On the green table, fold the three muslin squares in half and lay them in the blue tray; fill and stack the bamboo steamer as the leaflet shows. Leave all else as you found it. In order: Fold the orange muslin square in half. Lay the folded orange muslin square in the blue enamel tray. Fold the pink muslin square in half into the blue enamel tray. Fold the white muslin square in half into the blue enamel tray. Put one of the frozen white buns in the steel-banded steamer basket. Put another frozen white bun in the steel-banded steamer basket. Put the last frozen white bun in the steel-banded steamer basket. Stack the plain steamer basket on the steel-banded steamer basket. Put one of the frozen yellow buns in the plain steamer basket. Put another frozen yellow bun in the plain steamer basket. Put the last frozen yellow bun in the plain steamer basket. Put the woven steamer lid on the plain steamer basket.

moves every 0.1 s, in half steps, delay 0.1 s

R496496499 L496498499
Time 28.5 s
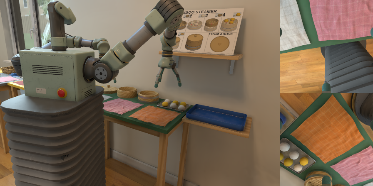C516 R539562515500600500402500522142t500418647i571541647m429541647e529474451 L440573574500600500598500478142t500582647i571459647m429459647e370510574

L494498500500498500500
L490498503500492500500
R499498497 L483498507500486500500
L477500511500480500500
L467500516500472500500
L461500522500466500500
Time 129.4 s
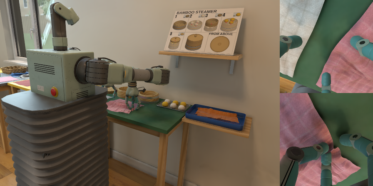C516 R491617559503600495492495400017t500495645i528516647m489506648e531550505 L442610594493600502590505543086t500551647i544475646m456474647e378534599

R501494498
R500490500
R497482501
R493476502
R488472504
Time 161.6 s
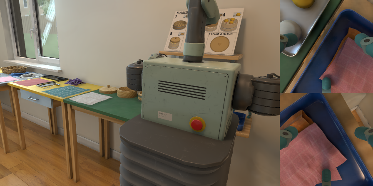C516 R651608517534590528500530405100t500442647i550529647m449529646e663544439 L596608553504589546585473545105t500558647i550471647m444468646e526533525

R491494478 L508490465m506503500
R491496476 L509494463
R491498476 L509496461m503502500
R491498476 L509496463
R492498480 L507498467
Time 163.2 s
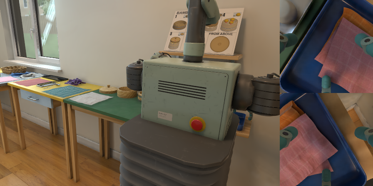C516 R650609511534590528499530405100t500442647i550529647m449529646e666543435 L598608543504589546585473545100t500558647i550471647m450471646e530532524

R503510499e496502505 L496512501
R503508499 L496508501
L496504499
Rm500500501 L496502499
hold
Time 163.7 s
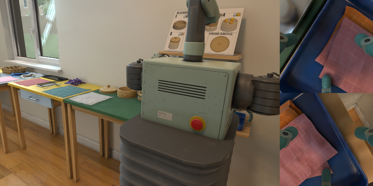C516 R650610511533590528499530405100t500442647i550529647m450529646e666542435 L598610543504589546585473545099t500558647i550471647m451472646e529533524

Lm499499501
Rm500501501
Lm498498501
hold
L497502501
L497502503m497497500
Rm499502500 L494502504
L494502506
L491502508m497497500
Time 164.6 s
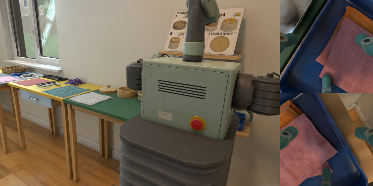C516 R650610511533590528499530405099t500442647i550529647m450528647e666543435 L597610544504589546585473545099t500558647i550471647m451472647e529534524

L490502509
Rm498502500 L489502509m497497500
L488502511m497496500
L488502511
Rm498503500 L488502511m497496500
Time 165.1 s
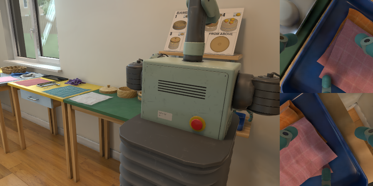C516 R650610511533590528499530405099t500442647i550529647m450528647e666543435 L596610545504589545585473545100t500558647i550471647m450472647e527534525

L488502511
L488502511
L488504511m497497500
L488504511
R499502497501500498500 L490504511
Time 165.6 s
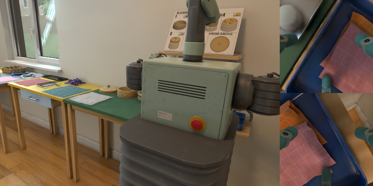C516 R650610511533590528499530405099t500442647i550529647m450528647e666543435 L594610547504589545585473545100t500558647i550471647m449471646e525533525

L490504509
L491504508
hold
Rm497504500
Lm498497501
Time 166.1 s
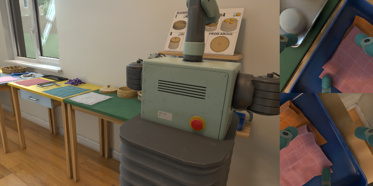C516 R650610511533590528499530405099t500442647i550529647m450528646e666543435 L593610549504589545585473545101t500558647i550471647m449471646e524534526

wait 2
R501494498t500505500i496498500m504499500 L497496501t500495500i496502500m503501500
R501486498m504498500 L497486501m504502500
R500472500i496497500m505498500 L497472501i496502500
R498456499t500502500i497498500m503498500 L498454499i496502500m504502500
R496440494500500500500 L496438494500502500500t500499500i497502500m503502500
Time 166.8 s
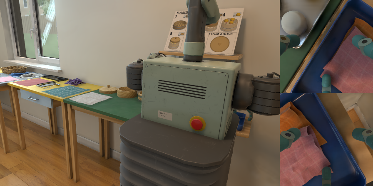C516 R650609511534590528499530405090t500447647i546527647m454527646e666542435 L593608549504589546585473545092t500553647i547473647m453473647e524533526

R493432489497500501500t500497500i500499500 L491428489496502501500t500503500i500501500m500500499
R489428482494500504500t500504500i492495500m508495500 L488426481490502503500t500495499i491506499m509505499
R483430475490500509500t500502500i499500500m501499500 L482426473486500504500t500498500i499500500m501501500
R477436467487500513500t500505500i494497500m505497500 L477434463482500504500t500494500i493504500m508504500
R471442461484500516500t500501500i503502500m497502500 L474442453477500505500t500500501i504498500m497498500
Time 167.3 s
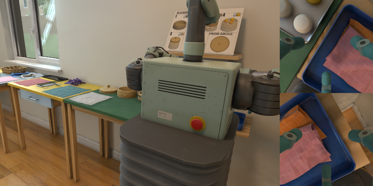C516 R649597508531592525499527404082t500449647i542524647m459524647e667534434 L591595547503591542586476546082t500551647i541476647m458476646e521524525

R465454454482498517500 L473456442473502505500t500501500i503498500
R460464450479498518500t500499500 L471470435470502507500m496498500
R456478445478498520500 L471482431468502508500
R454484444476498521500 L470490428470502509500
R452488443475500523500 L470492426470502509500
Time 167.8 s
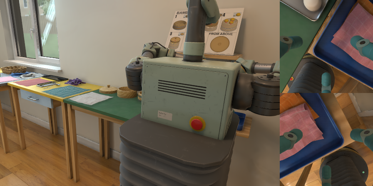C516 R642589499520597514497515401085t500450647i544525647m456525647e668527432 L586589535500597524587488548085t500551647i544475647m456475646e517519525

R451490445476500521500 L472492427470502509500
R456492449478500520500 L474494434472502507500
R461492455482498517500 L478494442475502506500
R470494464485498514500 L482496454480502504500
R476496473488498511500 L485496463484502503500
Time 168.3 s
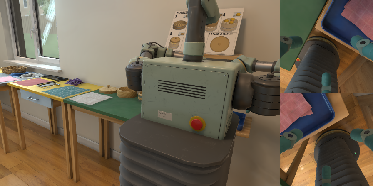C516 R633588489507600499497500400085t500449647i544526647m456526647e668527431 L581588522496600506588501548085t500551647i544475647m456475646e514519526

hold
hold
R496498494
hold
hold
hold
